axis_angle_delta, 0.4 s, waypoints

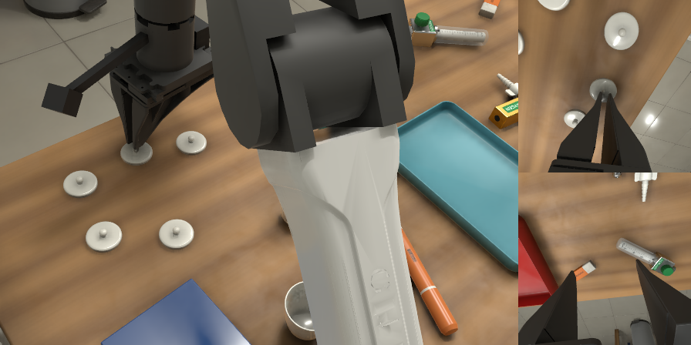R 397 -295 116, -4 -6 -100, 1 100 -6, 75. L 493 243 25, -1 4 -100, 99 15 -1, 8. Camera 101 438 494, 45 -45 -77, -62 -78 10

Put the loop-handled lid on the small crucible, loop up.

left position: 0.0 0.0 -0.1; gripper: 1.1
